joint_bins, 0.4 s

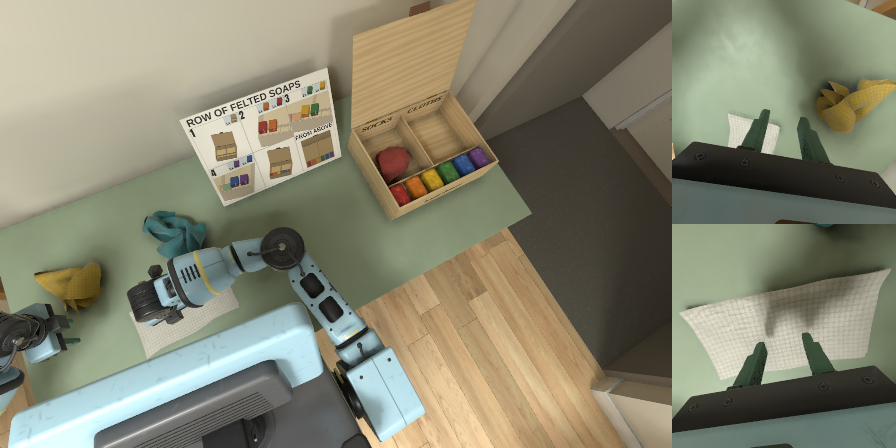R joints 124 -3 -94 85 93 -86 85, 442 101 862, -1 0 -100, 6 -100 0, 50. L joints 122 59 -75 107 -86 104 -40, 491 321 957, 0 0 -100, 100 2 0, 40. Torso joints 348. Base. Camera 229 -151 1868, 22 -23 -95, -48 -87 10

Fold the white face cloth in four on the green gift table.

127 127 120 128 127 137 135 115 131 128 129 128 129 130 129 92 124 128 128 128
